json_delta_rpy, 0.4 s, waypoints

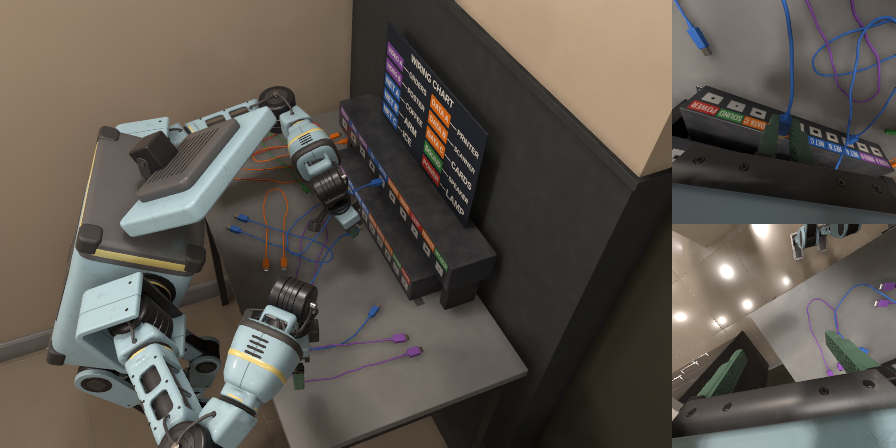R 361 -323 240, 0 1 -100, 2 100 1, 110. L 532 104 136, 31 13 -94, -41 91 -1, 15. Base. Camera 347 -1015 1388, 9 67 -74, 99 -12 1

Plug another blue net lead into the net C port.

{"right": {"position": {"x": -1.0, "y": 0.2, "z": 0.7}, "rotation": {"roll": 0.1, "pitch": -0.2, "yaw": -0.1}}, "left": {"position": {"x": -0.6, "y": 80.6, "z": 10.0}, "rotation": {"roll": -0.2, "pitch": 0.4, "yaw": -8.1}, "grip": 0.00}, "base": {"forward": -0.1, "left": 0.4, "turn_left": 0.0}}
